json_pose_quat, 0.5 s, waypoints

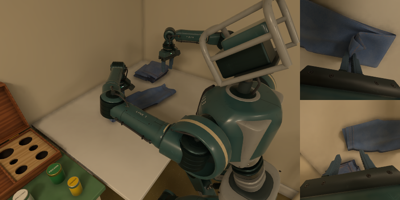R 534 -262 939, 1 0 -100, 5 100 1, 55. L 602 52 842, 11 -7 -99, 13 99 -6, 8. Base. Camera -88 558 1465, 54 -59 -60, -73 -68 1
{"right": {"position": [0.534, -0.262, 0.939], "rotation": [0.004, 0.026, 1.000, 0.003], "gripper": 0.055}, "left": {"position": [0.602, 0.052, 0.842], "rotation": [0.060, 0.063, 0.996, -0.034], "gripper": 0.008}, "base": [0.000, 0.000, 0.000]}

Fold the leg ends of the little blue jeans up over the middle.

{"left": {"position": [0.600, 0.023, 0.816], "rotation": [0.068, 0.066, 0.995, -0.039], "gripper": 0.006}}
